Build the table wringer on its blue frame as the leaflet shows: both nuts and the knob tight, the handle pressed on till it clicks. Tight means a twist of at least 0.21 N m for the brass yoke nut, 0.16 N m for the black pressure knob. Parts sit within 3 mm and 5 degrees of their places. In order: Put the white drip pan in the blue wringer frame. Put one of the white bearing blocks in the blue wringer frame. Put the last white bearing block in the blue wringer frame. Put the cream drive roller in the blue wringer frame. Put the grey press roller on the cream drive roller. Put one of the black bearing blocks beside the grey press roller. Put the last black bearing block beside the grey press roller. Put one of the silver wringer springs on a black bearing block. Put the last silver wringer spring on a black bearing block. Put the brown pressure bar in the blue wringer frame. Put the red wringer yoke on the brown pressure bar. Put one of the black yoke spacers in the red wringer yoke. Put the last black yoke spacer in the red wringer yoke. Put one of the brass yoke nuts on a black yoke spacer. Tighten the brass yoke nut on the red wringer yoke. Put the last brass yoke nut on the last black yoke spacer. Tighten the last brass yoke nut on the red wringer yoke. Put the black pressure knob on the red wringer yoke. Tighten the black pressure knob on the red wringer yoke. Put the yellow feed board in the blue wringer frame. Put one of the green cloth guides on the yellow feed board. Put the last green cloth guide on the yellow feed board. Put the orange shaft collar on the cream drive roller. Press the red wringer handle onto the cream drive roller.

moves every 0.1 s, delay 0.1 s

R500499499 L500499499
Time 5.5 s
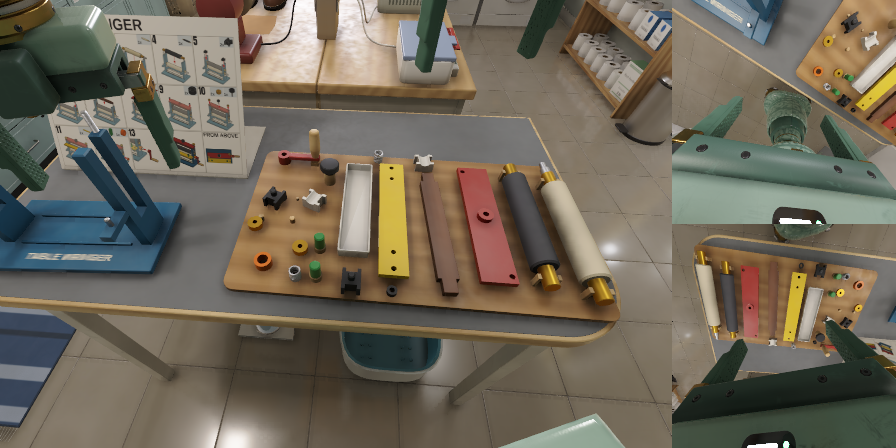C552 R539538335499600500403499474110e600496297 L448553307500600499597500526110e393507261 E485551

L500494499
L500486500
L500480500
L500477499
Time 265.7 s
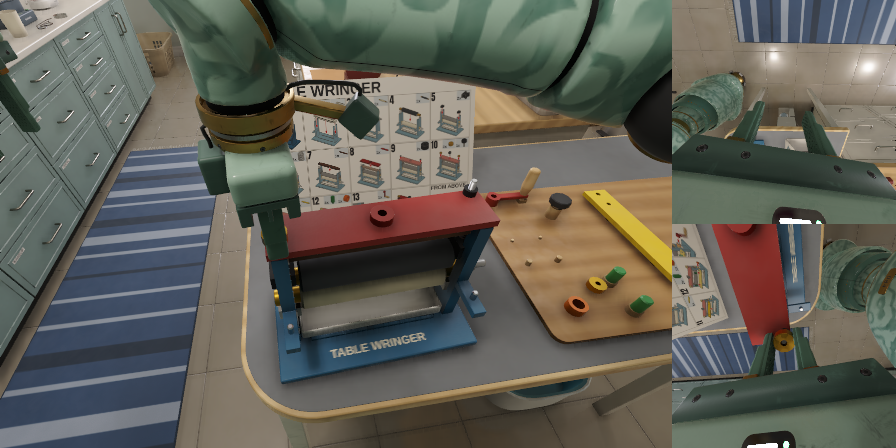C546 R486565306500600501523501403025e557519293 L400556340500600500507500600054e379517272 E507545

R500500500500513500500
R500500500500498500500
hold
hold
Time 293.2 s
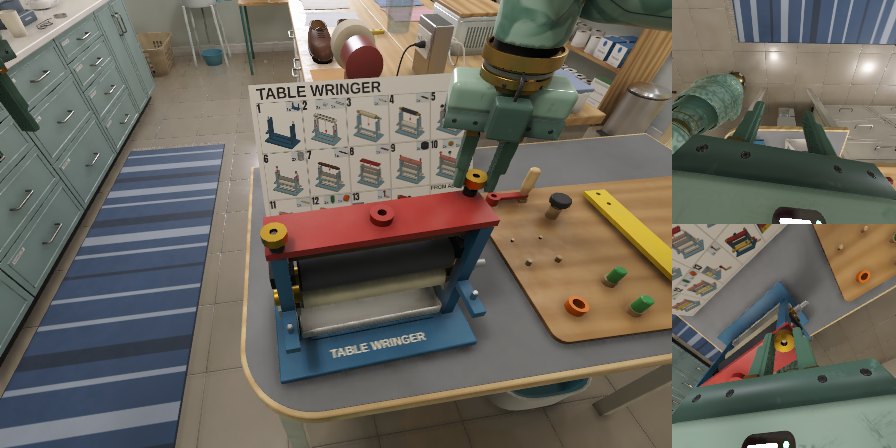C546 R546563328500600500590500457026e600514281 L400555340500600500507500600054e379516272 E507545

R499499501501552500500
R499499501501552501500
R499499501501552501500
R499499502500552500500
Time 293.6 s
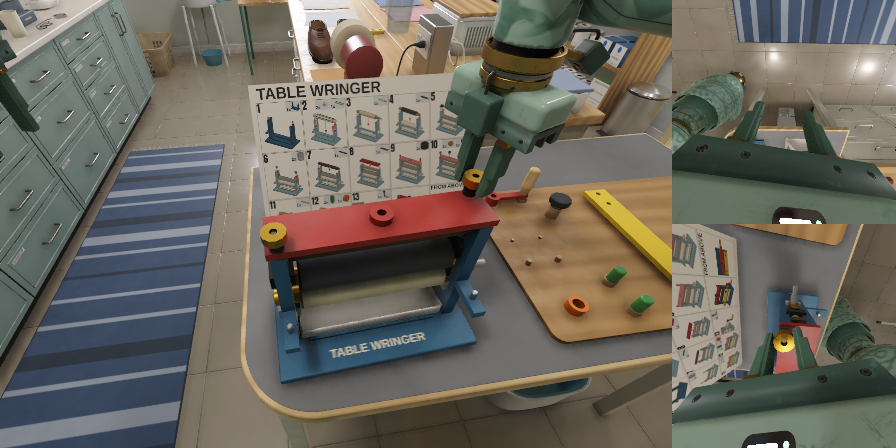C546 R545563328500600501531501405026e601517282 L400555340500600500507500600054e379516272 E507545

R499499502500552501500
R499499502501552501500
R499499502501551500500
R499498502501552500500
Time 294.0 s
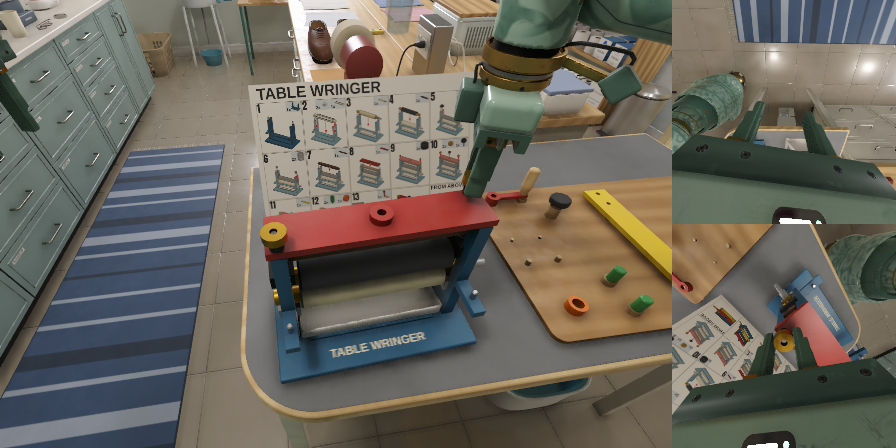C546 R545563328500600501454500411026e601520283 L400555340500600500507500600054e379516272 E507545

R499498502501548501500
R499499502501530501500
R500499502
hold
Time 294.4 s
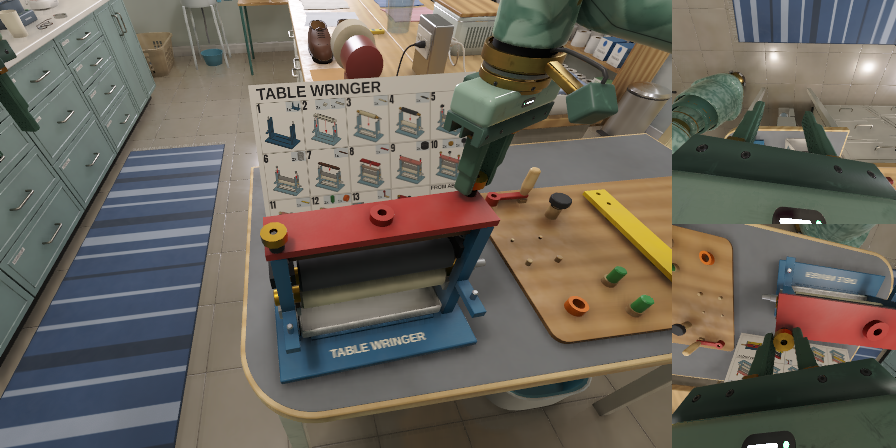C546 R545563328500600501413500450026e601522284 L400555340500600500507500600054e379516272 E507545

hold
R500499502501492500510
R500500501501482500500
R500500500500468500500
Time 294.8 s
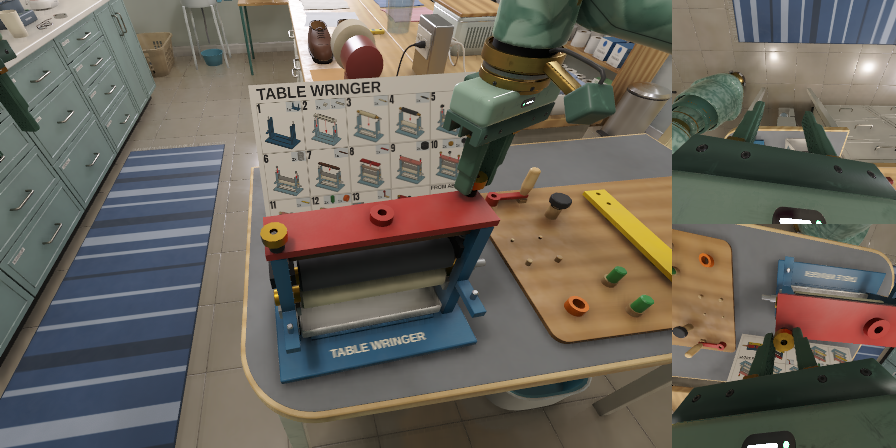C546 R546563329500600501418501443036e601522283 L400555340500600500507500600054e379516272 E507545

R500499499500455500500
R500499499500450500500
R500500499500450500500
R500500500500451500500
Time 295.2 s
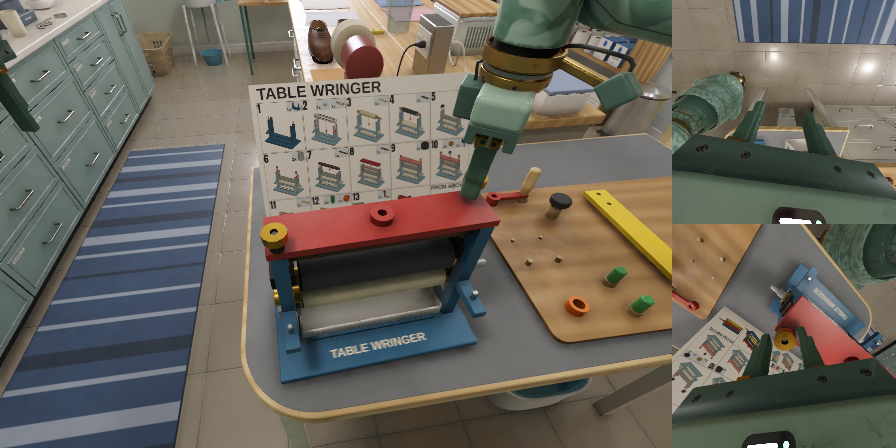C546 R545563329500600501471501404036e601519282 L400555340500600500507500600054e379516272 E507545

R500499500500450500500
R500499499501450499500
R500500499501450499500
R500499499500450500500
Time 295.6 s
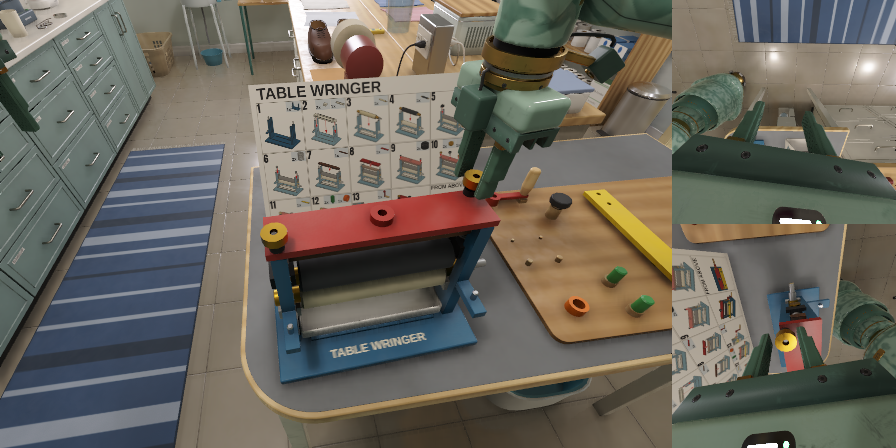C546 R545564329500600501546501411036e601516282 L400555340500600500507500600054e379516272 E507545

R500499500500450500500
R500499500500451500500
R501499500500451500500
R500499499500450500500
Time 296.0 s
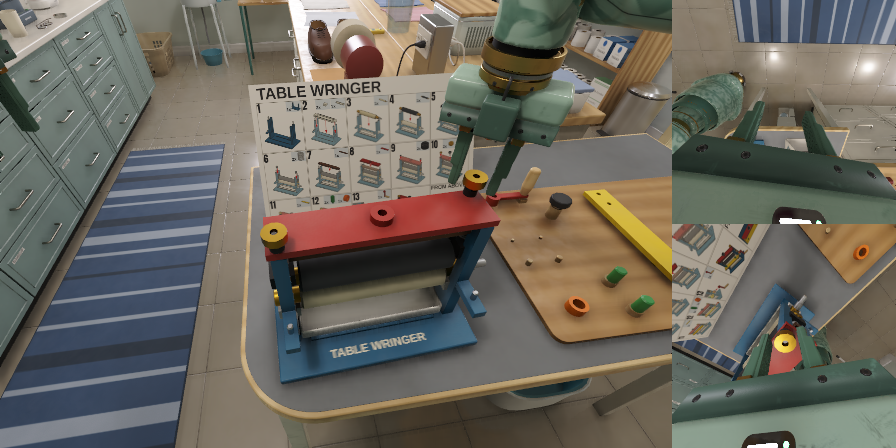C546 R545563329499600501595501468036e600513281 L400555340500600500507500600054e379516272 E507545

R500500499500450500500
R500500499501450500500
R500499499501450500500
R500499499500450499500
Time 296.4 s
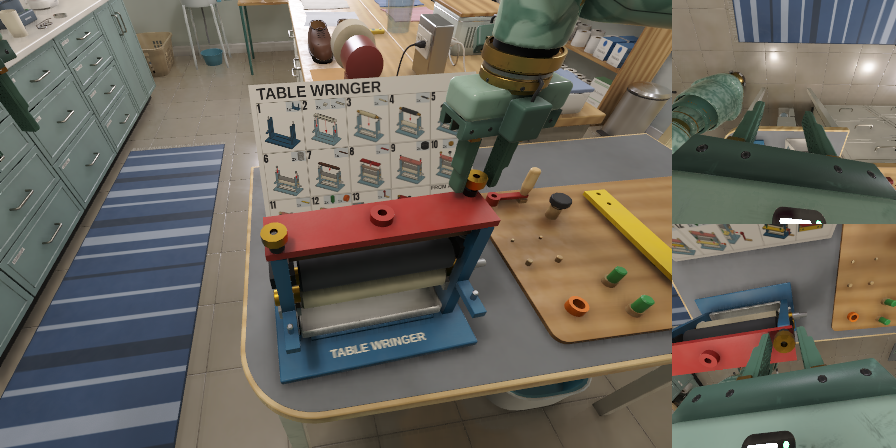C546 R545563329499600501590500544036e600511280 L400555340500600500507500600054e379516272 E507545

R500499500500450499500
R500499500500451500500
R500500499500451500500
R501500499500450500500
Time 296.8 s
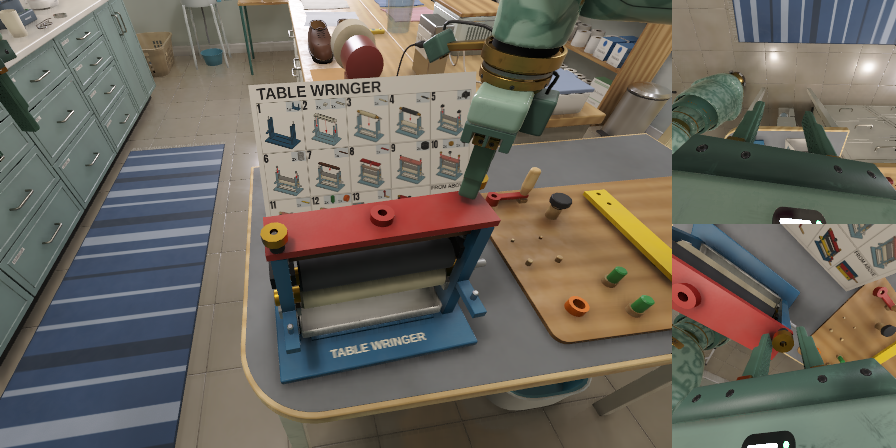C546 R545563329500600501534499594036e600509280 L400555340500600500507500600054e379516272 E507545

R500499499500450500500
R500499500500450500500
R500499500500450499500
R500499500500450499500
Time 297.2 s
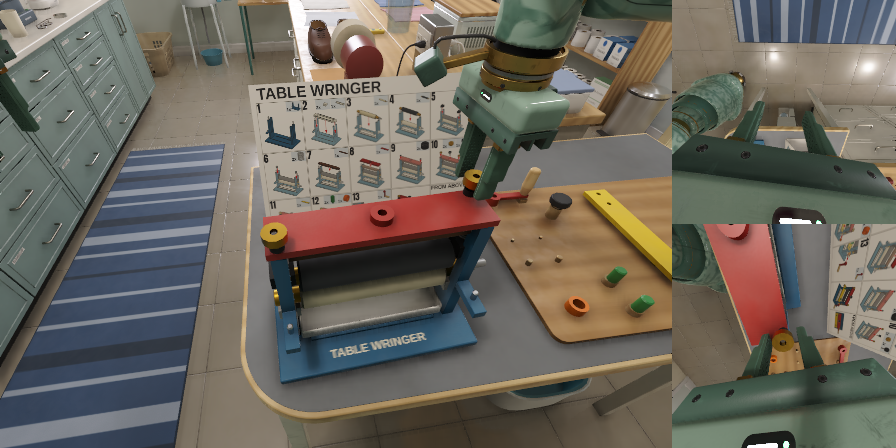C546 R546563329500600501458499591036e599508279 L400555340500600500507500600054e379516272 E507545

R500500499500450500500
R500500499500450500500
R500500499500454500500
R500499499500472500500
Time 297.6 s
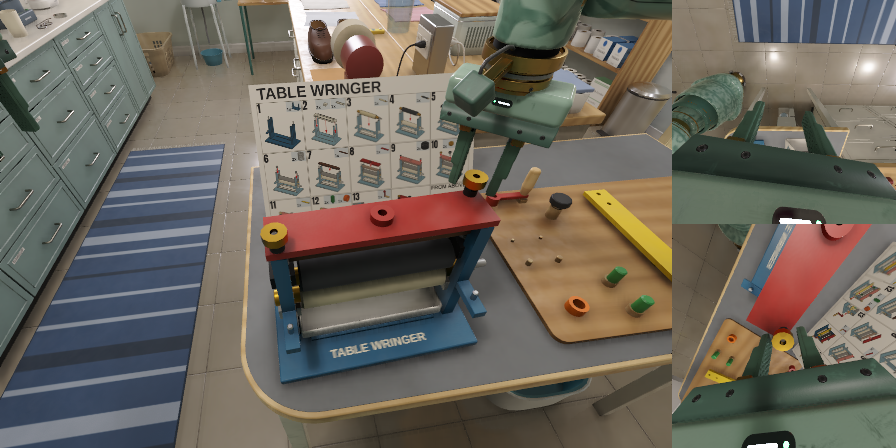C546 R545563329500600501407499537036e599507279 L400555340500600500507500600054e379516272 E507545

R500499500500491500500
R500499500500499500500
hold
R500500499500504500488
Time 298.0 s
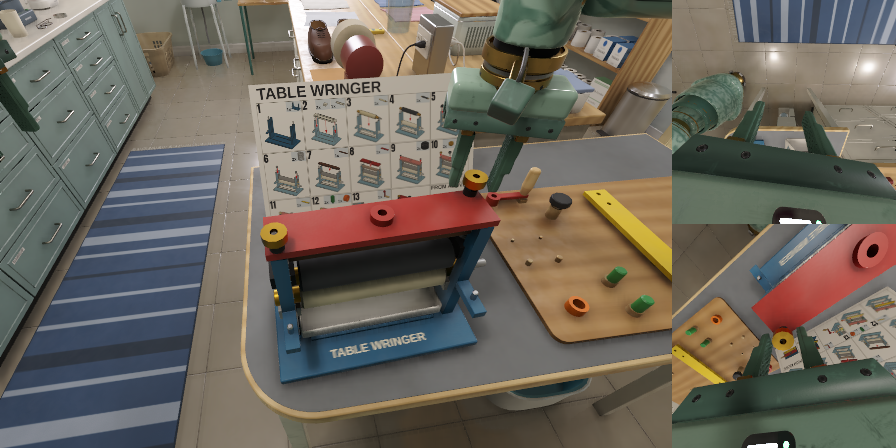C546 R545563329499600501402499521036e599507279 L400555340500600500507500600054e379516272 E507545

R500500499500522500500
R500499499500541500500
R500499499500550500500
R499499500500551500500
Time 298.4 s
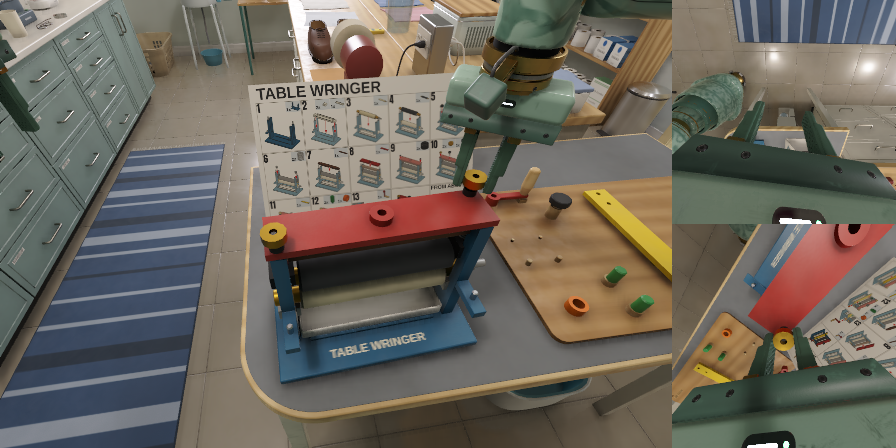C546 R546563329500600501420499560026e599508279 L400555340500600500507500600054e379516272 E507545

R499499500500551500497
R499499500501552501500
R499499500501552501500
R499499501500551501500
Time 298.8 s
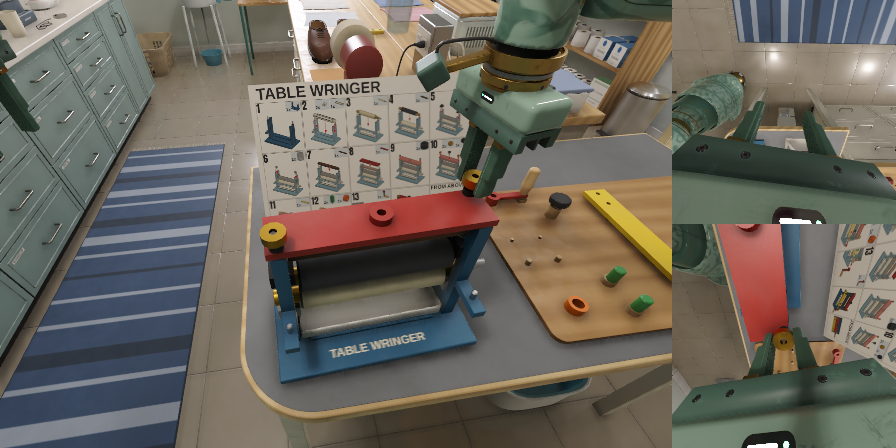C546 R546563328500600501487499599026e599509280 L400555340500600500507500600054e379516272 E507545

R498499501500551501500
R498499501501551500500
R499499502501551500500
R499499502501551501500
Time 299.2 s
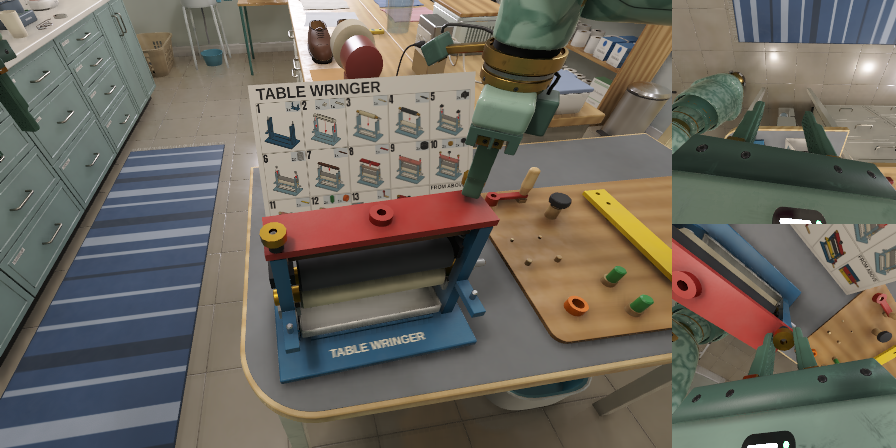C546 R546564328500600501561499579026e600511280 L400555340500600500507500600054e379516272 E507545

R499499502501551501500
R499499502501551500500
R499499503501551500500
R500499503501551501500
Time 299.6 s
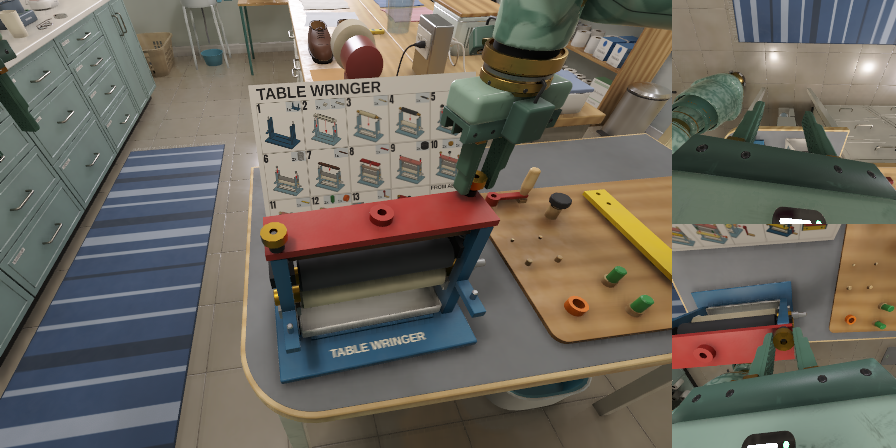C546 R545564328500600501599500512026e600512281 L400555340500600500507500600054e379516272 E507545

R500499503501552501500
R500499503501552500500
R500499503501551500500
R500499502501551501500
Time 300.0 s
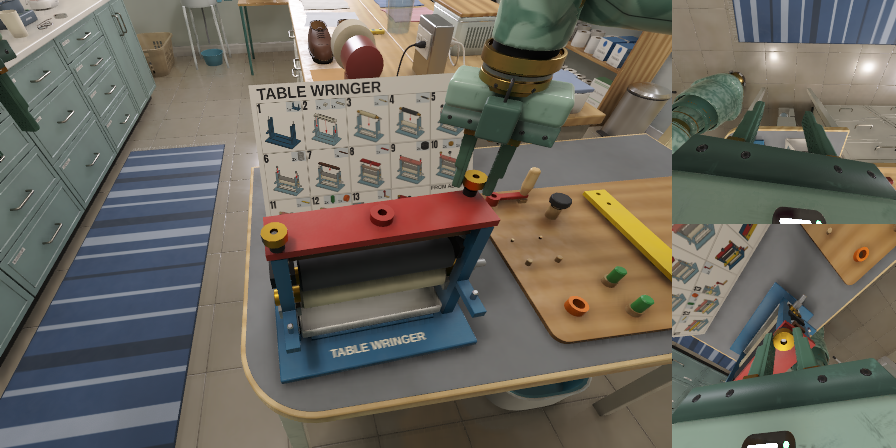C546 R545564328500600501578500438026e601515282 L400555340500600500507500600054e379516272 E507545

R501499502501551501500
R501499502500551500500
R501499502500552500500
R501499502501552500500
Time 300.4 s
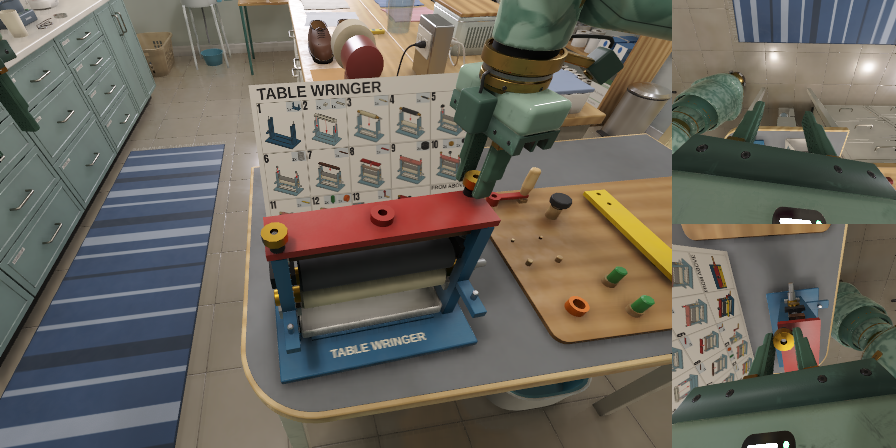C546 R545564328500600500511500401026e601518282 L400555340500600500507500600054e379516272 E507545

R501499501501551500500
R501499501501551501500
R501499501500551501500
R501499501500548500500
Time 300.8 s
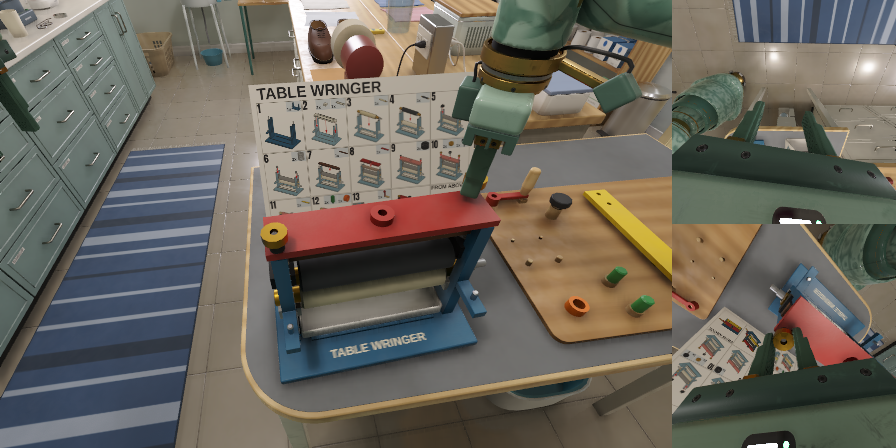C546 R545564328500600501437500422026e601521283 L400555340500600500507500600054e379516272 E507545

R501499501500530500500
hold
R501498500501501500500
hold
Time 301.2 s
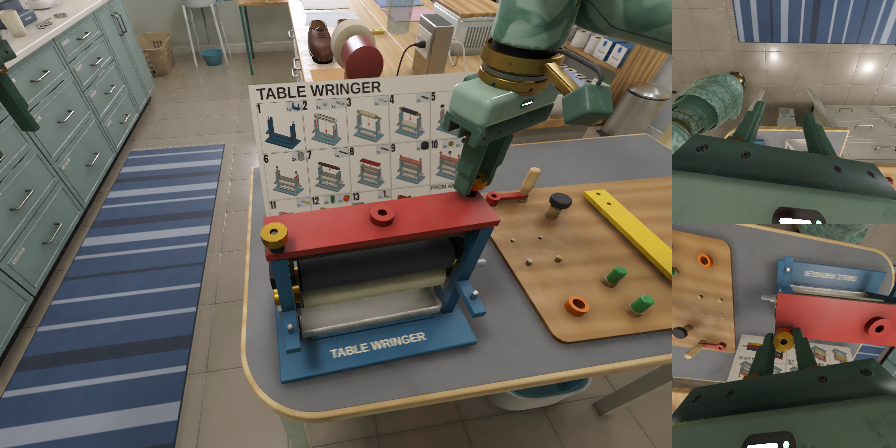C546 R545564329500600500413500450026e601522283 L400555340500600500507500600054e379516272 E507545

hold
R500499500500492500510
R500500500500482500500
R500500500500468500500
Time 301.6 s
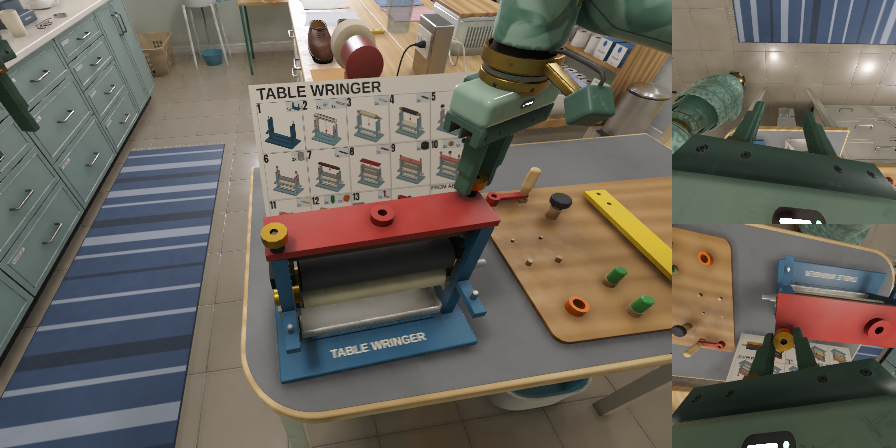C546 R545564329500600501418500443036e601521283 L400555340500600500507500600054e379516272 E507545

R500500500500456500500
R500499499500451500500
R500499499501450500500
R501499499501450500500
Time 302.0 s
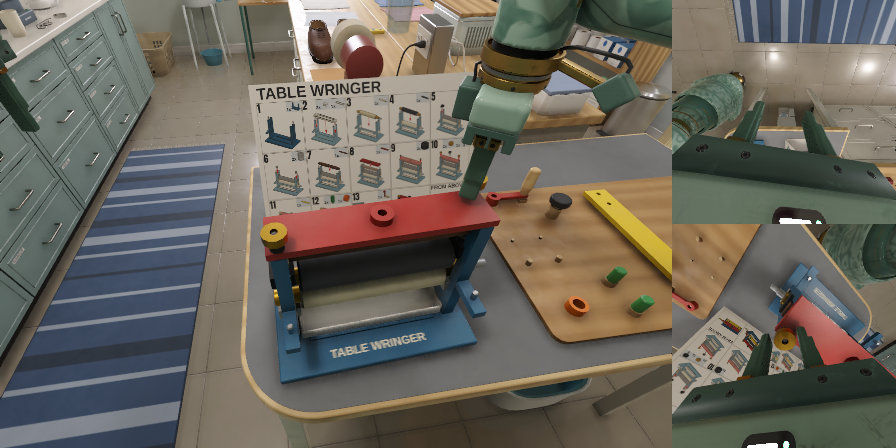C546 R545564329499600501471501404036e601518282 L400555340500600500507500600054e379516272 E507545

R501500499500450499500
R500499499500450499500
R500499500500450500500
R500499500500450500500
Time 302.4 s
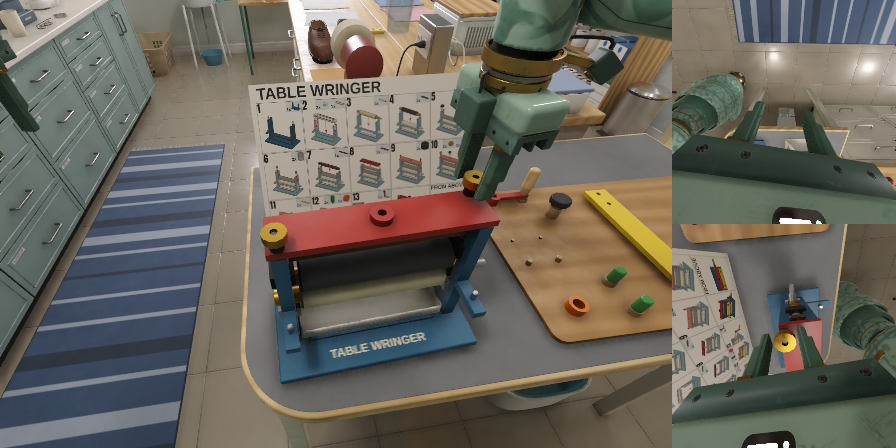C546 R545564328500600501547501412036e601515281 L400555340500600500507500600054e379516272 E507545

R500500499500451500500
R500500499500451500500
R500499499501450500500
R500499500501450500500
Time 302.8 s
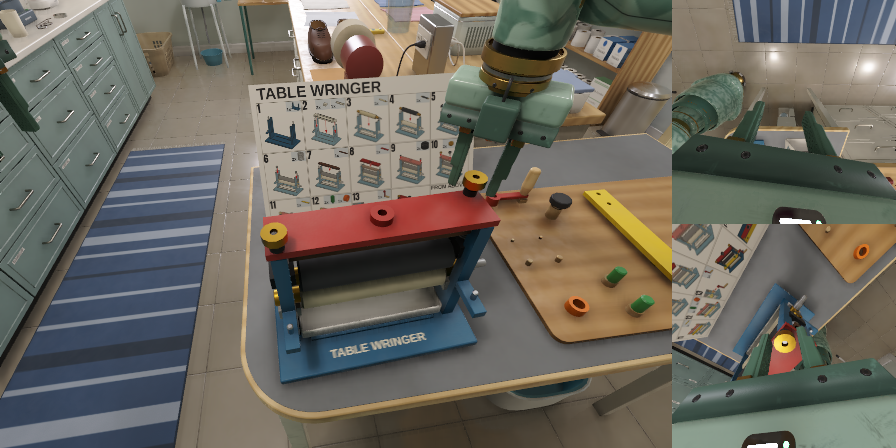C546 R545564329499600501595501469036e601513281 L400555340500600500507500600054e379516272 E507545

R500499500500450499500
R500499499500450499500
R500500499500450500500
R500500499500450500500
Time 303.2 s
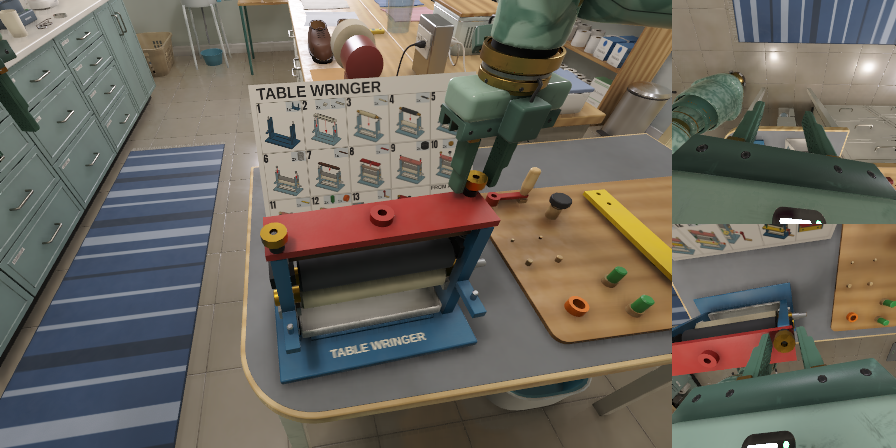C546 R545564329500600501590500544036e600511280 L400555340500600500507500600054e379516272 E507545

R501499500500450500500
R500499500500451500500
R500499499500451500500
R500499499500450500500
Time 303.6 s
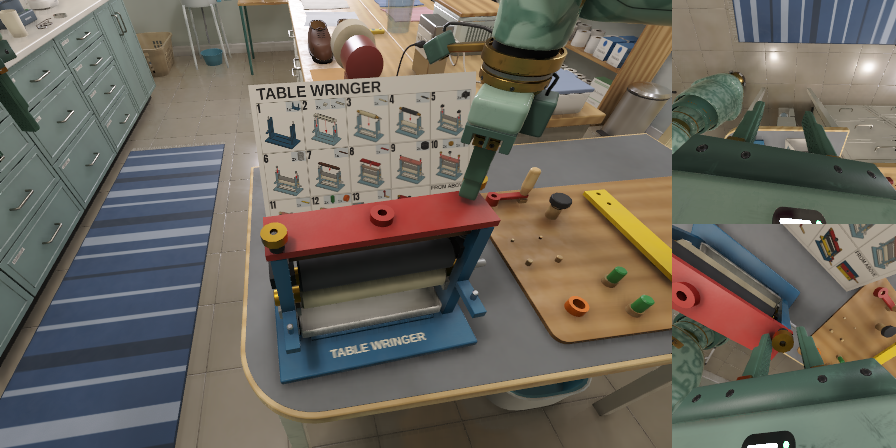C546 R545564329500600501533499594036e599509280 L400555340500600500507500600054e379516272 E507545

R500500499500450500500
R500500500500450500500
R500499500500450500500
R500499499500450500500
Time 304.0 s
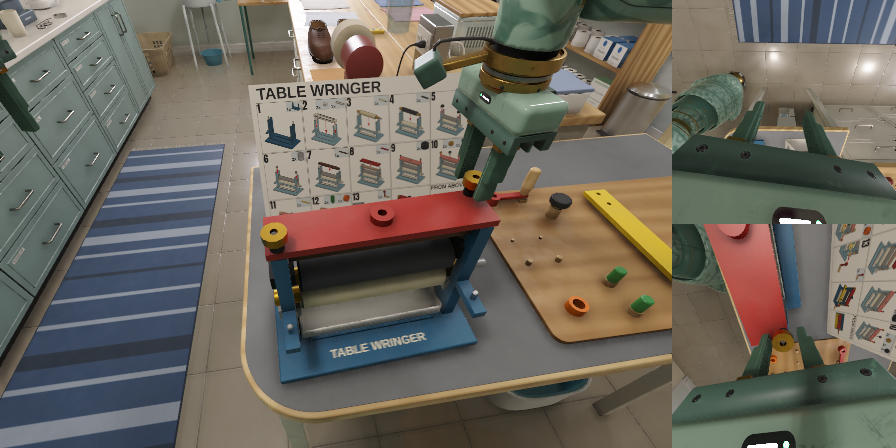C546 R545564329499600501458499591036e599508279 L400555340500600500507500600054e379516272 E507545

R500500499500450499500
R500500499500450499500
R500499499500454500500
R500499500500472500500
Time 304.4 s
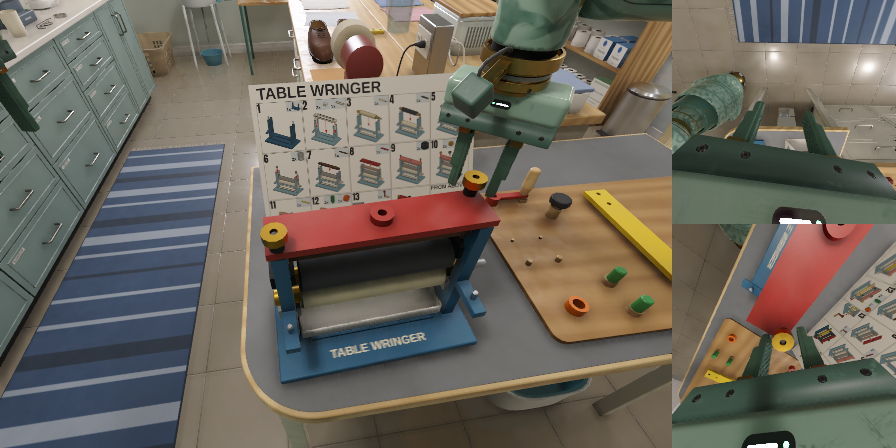C546 R545564329500600501407500536036e599507279 L400555340500600500507500600054e379516272 E507545

R500499500500491500500
hold
hold
R501500499500522500488
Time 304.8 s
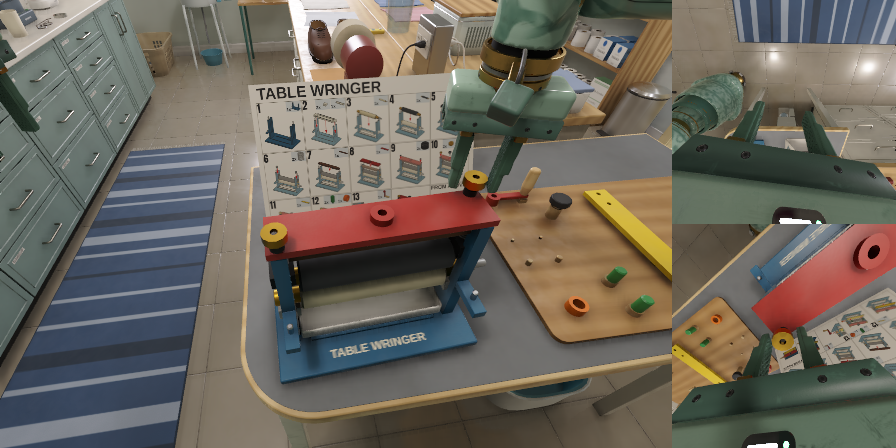C546 R545564329500600501402500520036e599507279 L400555340500600500507500600054e379516272 E507545

R501500499500544500500
R500499499500551500500
R499499500501551500500
R499499500501551501500
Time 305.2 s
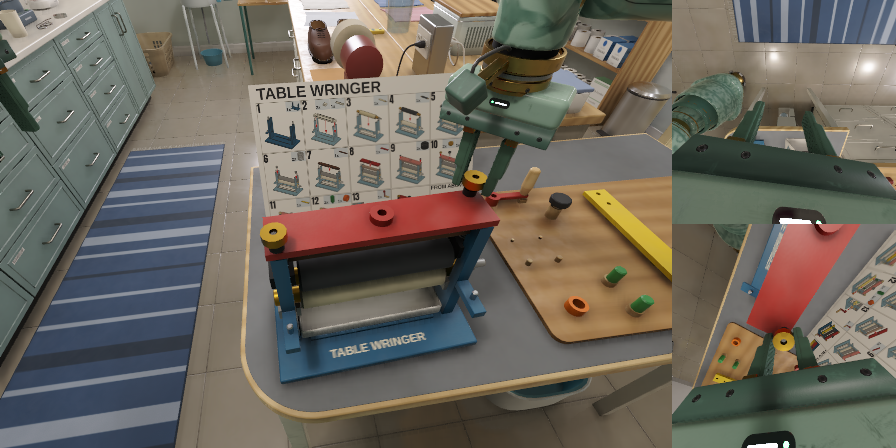C546 R546564328500600501433500574027e599508279 L400555340500600500507500600054e379516272 E507545

R499499500500551501496
R499499500500552500500
R499499501500552500500
R499499501501551501500
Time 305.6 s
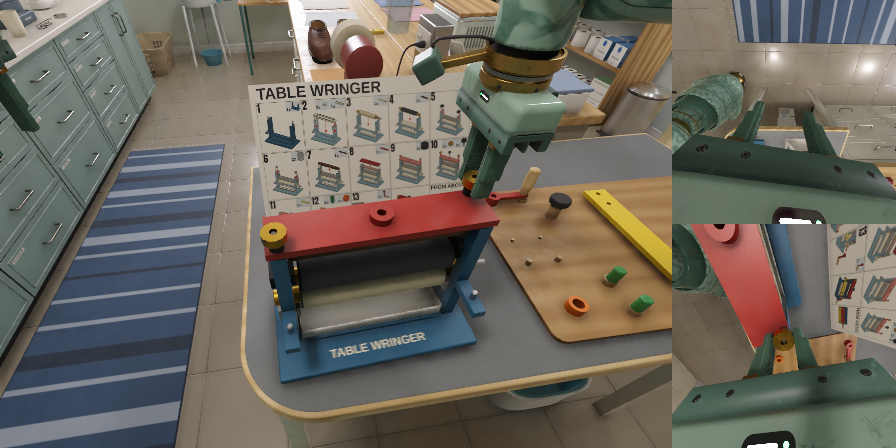C546 R546564328500600500506500600026e599509280 L400555340500600500507500600054e379516272 E507545

R500499501501551500500
R500499501500551500500
R500499501501551500500
R500499501501551500500
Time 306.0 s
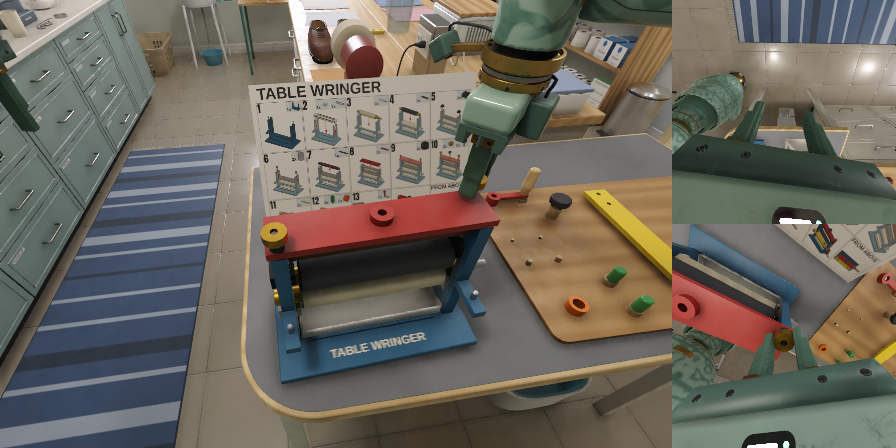C546 R545564328500600500575500566026e600511280 L400555340500600500507500600054e379516272 E507545

R500499501501551501500
R500499501501552501500
R500499501500552500500
R500499501500551500500
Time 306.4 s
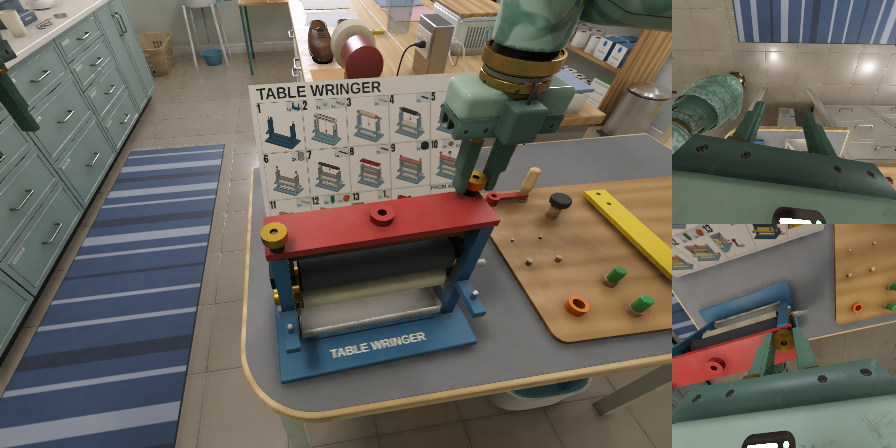C546 R545564328500600501600500492026e600513281 L400555340500600500507500600054e379516272 E507545

R500499501500551501500
R500499501501551501500
R500499501501551500500
R500499501500551500500
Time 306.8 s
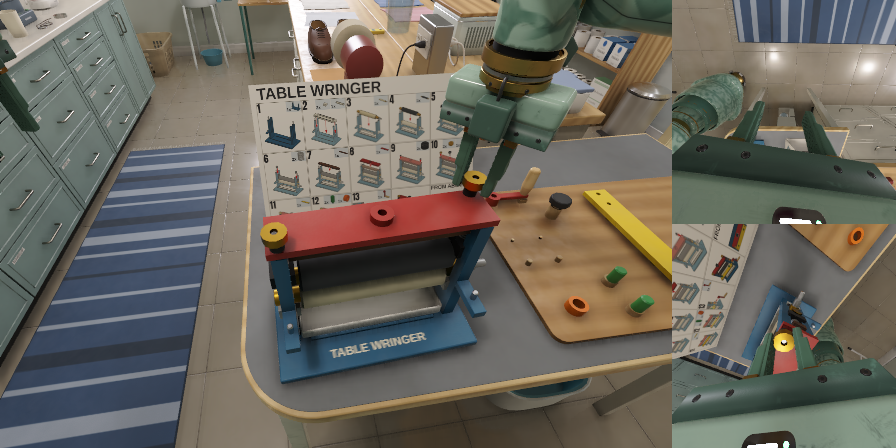C546 R545564328500600501565501424026e601515282 L400555340500600500507500600054e379516272 E507545

R500499501500552500500
R499499501500552500500
R499499501501551501500
R499498501501551501500
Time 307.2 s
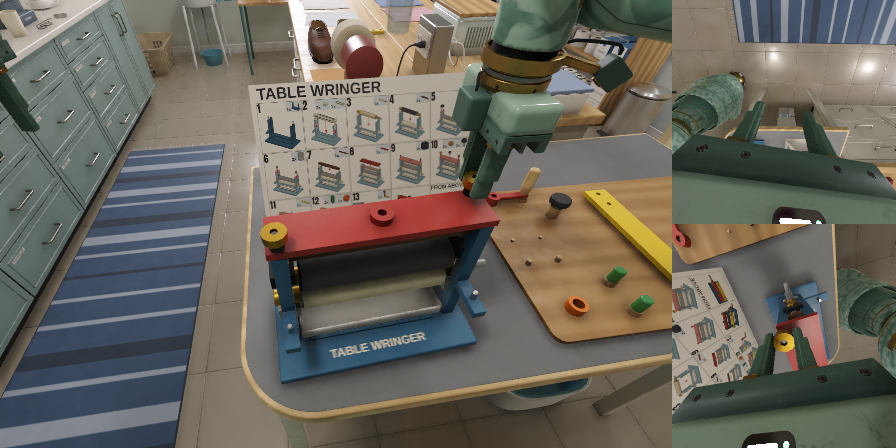C546 R545564328500600501491501400026e601518282 L400555340500600500507500600054e379516272 E507545

R500498501500551500500
R500498501500551500500
R499498501501548501500
R499498501501530501500
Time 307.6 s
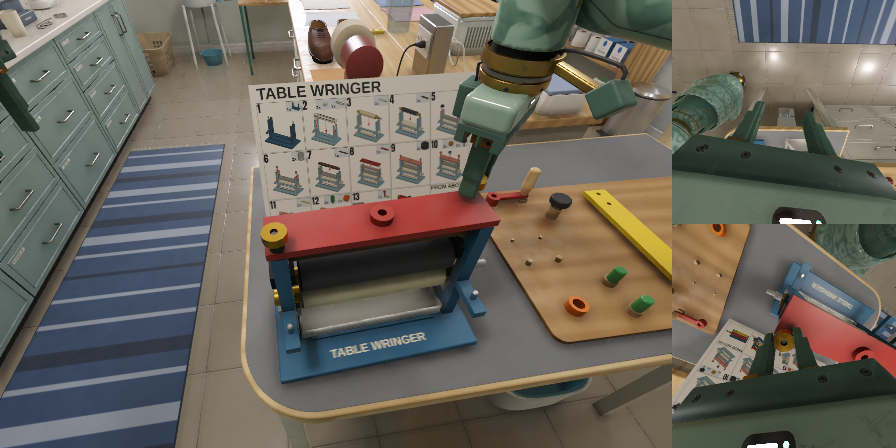C546 R546564328500600500423500436026e601521283 L400555340500600500507500600054e379516272 E507545

hold
hold
hold
R500499501501492500510
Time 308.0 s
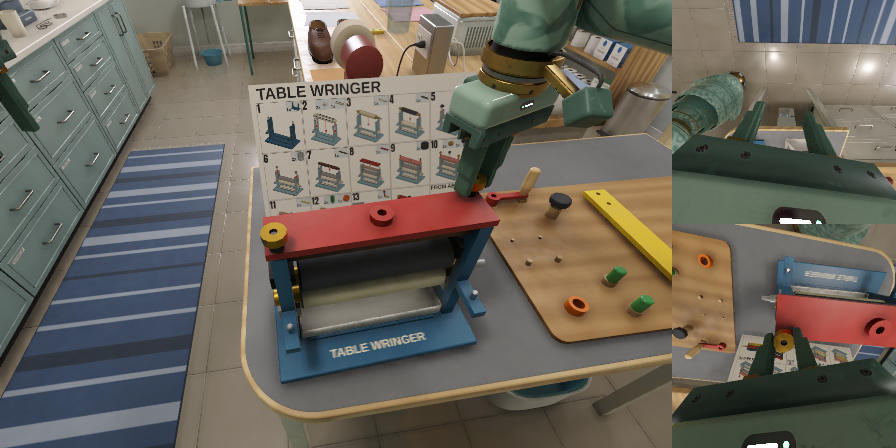C546 R545564328500600501414500450026e601522283 L400555340500600500507500600054e379516272 E507545

R500499501501482500500
R500500501500468500500
R500500499500457500500
R500499499500452500500
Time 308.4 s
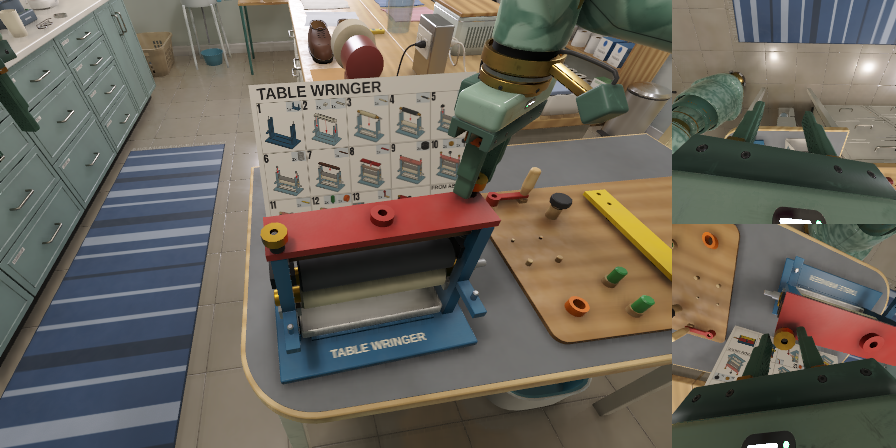C546 R546564329500600501437500422036e601520283 L400555340500600500507500600054e379516272 E507545

R500499499500451500500
R500499499500451500500
R500500500500452499500
R500499500501452499500
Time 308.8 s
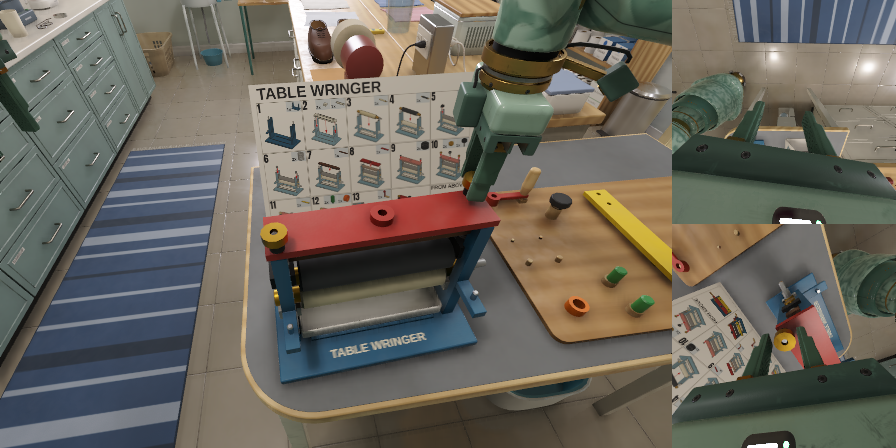C546 R545564328499600501508501400036e601517282 L400555340500600500507500600054e379516272 E507545

R500499499500452500500
R500499499500451500500
R500500499500451500500
R500500499500452500500
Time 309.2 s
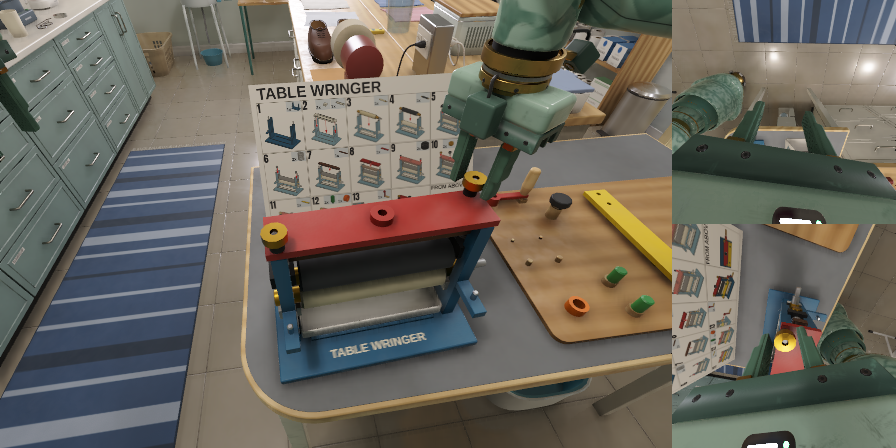C546 R545564328500600501574501432036e601514281 L400555340500600500507500600054e379516272 E507545

R500499500500452500500
R501499500501451500500
R501499499501451500500
R500499499500452500500
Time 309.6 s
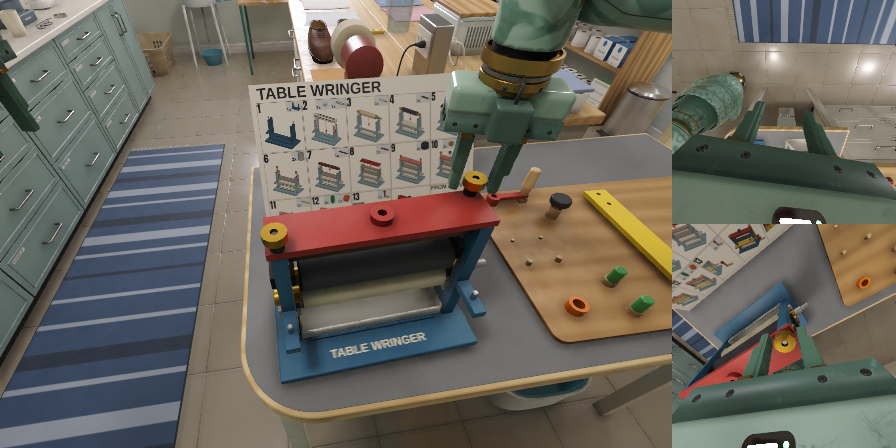C546 R546564329499600501600501501036e601512280 L400555340500600500507500600054e379516272 E507545

R500499500500452499500
R500500500500451499500
R500500499500451500500
R500499499500452500500
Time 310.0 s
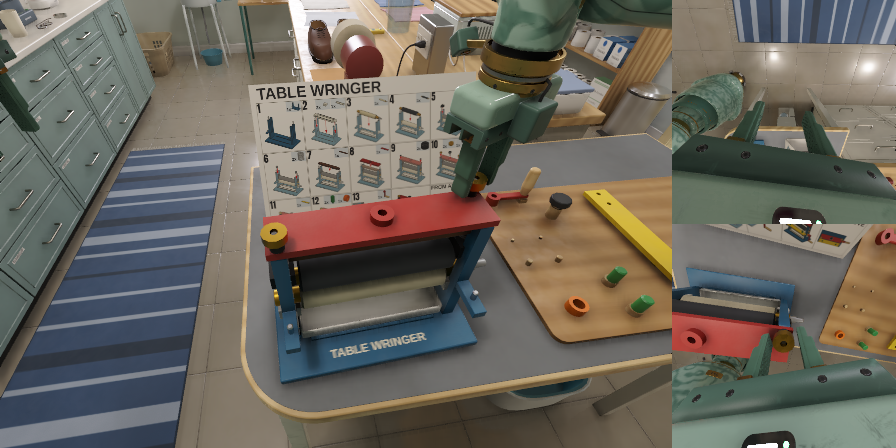C546 R546564329500600501572499569036e600510280 L400555340500600500507500600054e379516272 E507545

R500499499500455500500
R500499500500472500500
hold
R500500499
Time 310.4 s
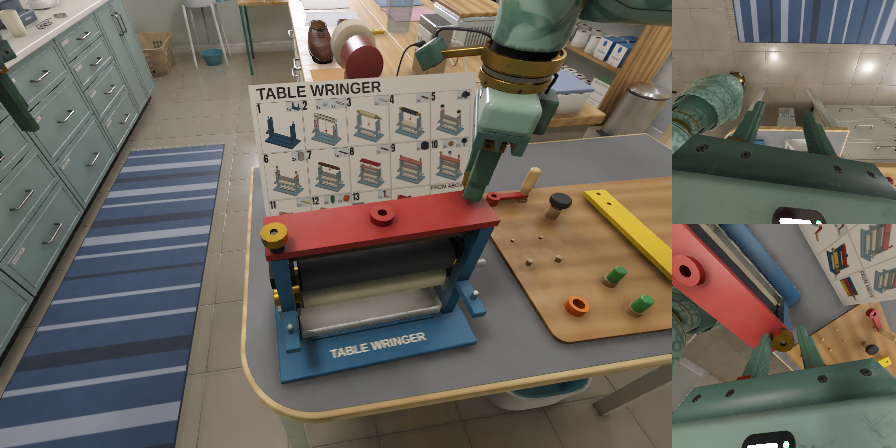C546 R545564329500600501527499596036e600509280 L400555340500600500507500600054e379516272 E507545

hold
R500499499500504500488
R500499500500523500500
R501499501500543500500
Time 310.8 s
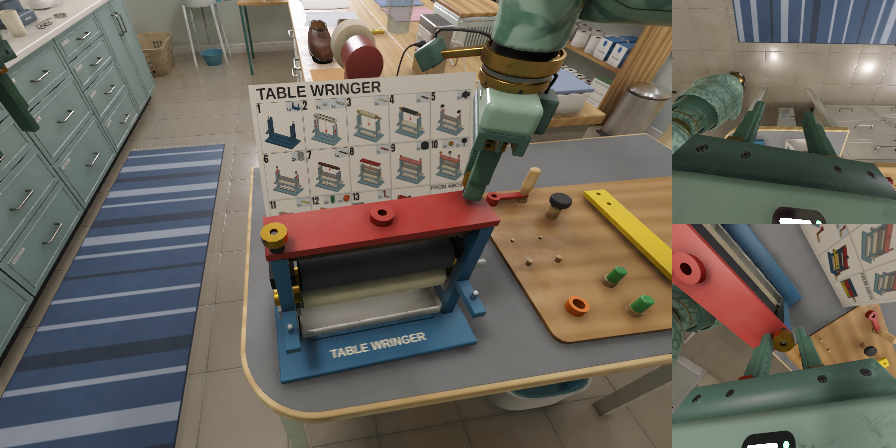C546 R545564328500600501535499594026e600510280 L400555340500600500507500600054e379516272 E507545

R501499500500552500500
R500499500501554500497
R500499500501555500500
R500499500500554501500
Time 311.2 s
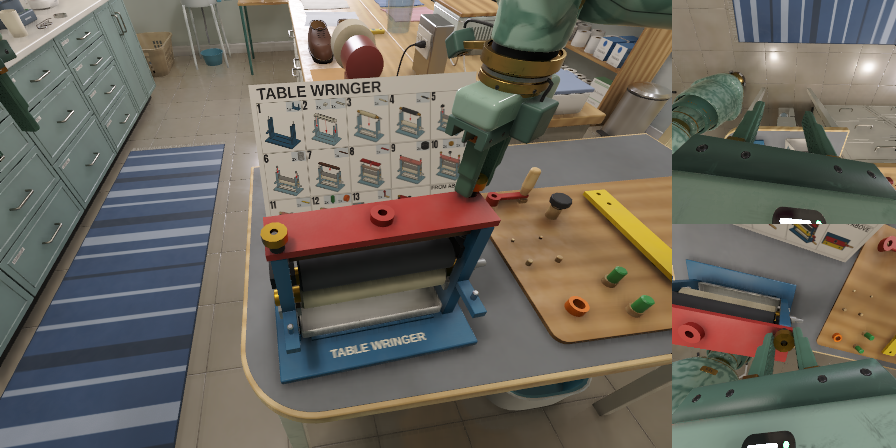C546 R545564328500600501591500541026e600512280 L400555340500600500507500600054e379516272 E507545

R500499500500554501500
R500499500500554500500
R500499500500553500500
R500499500500553500500
